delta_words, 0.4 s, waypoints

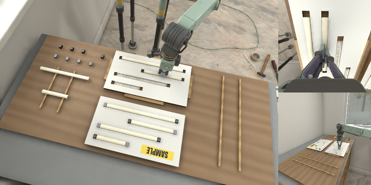R 132 681 372, 0 100 -1, -23 -1 -97, 0. Base. Camera 737, 3 93 37, 100 -3 0

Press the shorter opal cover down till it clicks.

R right 0 tipaway 1 open 1 B500500500
